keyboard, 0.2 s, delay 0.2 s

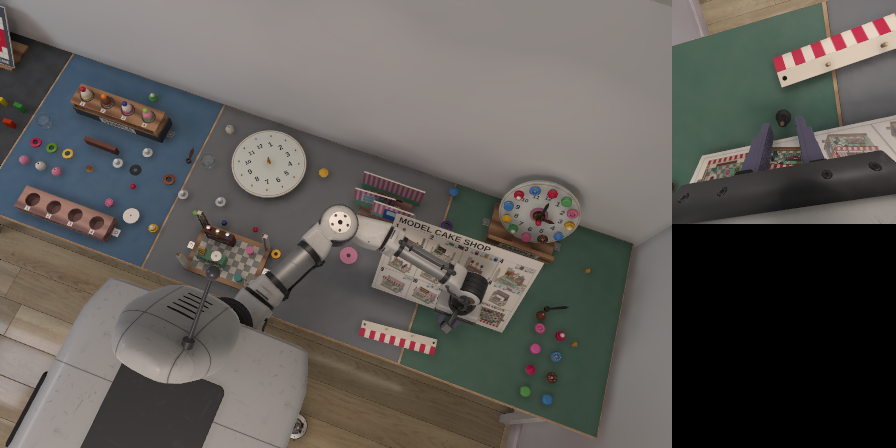R 365 1582 314, -6 99 -16, -94 0 35, 30. Base. Camera 1643, 3 94 35, 100 -3 0

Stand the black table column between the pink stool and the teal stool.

> f9 s1
